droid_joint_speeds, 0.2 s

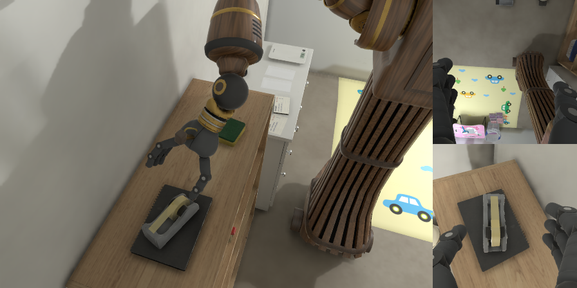R joints -27 121 102 -120 37 -22, 631 -599 194, 56 -38 -73, -35 -91 20, 104, tips 0 -61 145, 23 60 147, 0 61 147, -23 60 147. L joints 2 144 119 140 -68 107, 439 368 349, 1 1 -100, -1 -100 -1, 126, tips 0 76 145, 23 -74 147, 0 -74 147, -23 -74 147. Torso joints 934. Camera 983 -375 786, -61 -21 -76, -32 95 -1

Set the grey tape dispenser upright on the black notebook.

[0.16, -0.07, 0.05, 0.10, 0.12, -0.17, 0.17, 0.000, 0.000, 0.000, 0.000, 0.000, 0.000, 0.000, 0.000, 0.000, 0.000, 0.000, 0.000, 0.00, 0.00, 0.00, 0.00, 0.00, 0.00, 0.00, 0.000, 0.000, 0.000, 0.000, 0.000, 0.000, 0.000, 0.000, 0.000, 0.000, 0.000, 0.000, 0.000]
